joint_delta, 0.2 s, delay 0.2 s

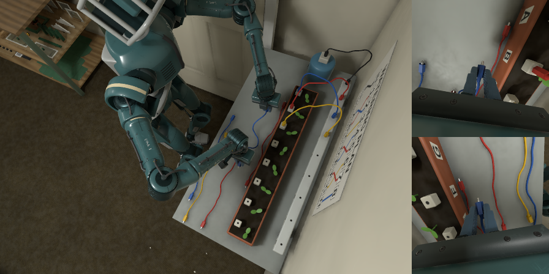R joints 93 57 -113 110 80 -72 -16, 426 -278 910, 4 -7 -100, -95 32 -6, 14. L joints 85 6 -105 74 83 -74 -30, 502 -11 897, 10 4 -99, 98 -18 9, 14. Torso joints 446. Base. Camera 506 -619 2026, -20 35 -92, 97 21 -13

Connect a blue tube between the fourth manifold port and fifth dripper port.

R530629534536544577461486 L488468558517471572651486 T498 B500500500
